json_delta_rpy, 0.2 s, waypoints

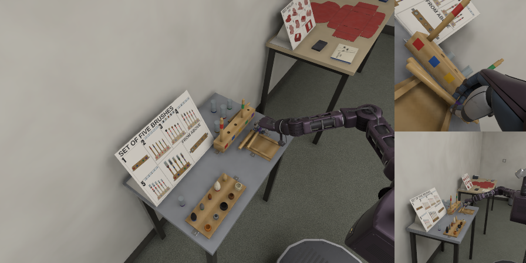R 637 -180 51, 39 -2 -92, 90 21 38, 7, tips 13 30 104, 20 49 105, 6 49 105, -8 33 50, -18 33 46. Base. Camera 212 546 1058, 49 -40 -77, -69 -72 -7

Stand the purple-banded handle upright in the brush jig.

{"arm": {"position": {"x": 5.8, "y": -4.2, "z": 20.6}, "rotation": {"roll": -8.2, "pitch": -4.8, "yaw": 4.4}, "grip": 0.00, "thumb": {"thumb_x": 1.3, "thumb_y": 14.2, "thumb_z": -5.1}, "index": {"index_x": -1.3, "index_y": -6.9, "index_z": -2.5}, "middle": {"middle_x": -1.3, "middle_y": -7.0, "middle_z": -2.9}, "ring": {"ring_x": -0.1, "ring_y": 0.1, "ring_z": -0.8}, "little": {"little_x": 0.3, "little_y": 0.2, "little_z": -0.8}}, "base": {"forward": 0.3, "left": 0.7, "turn_left": 0.0}}
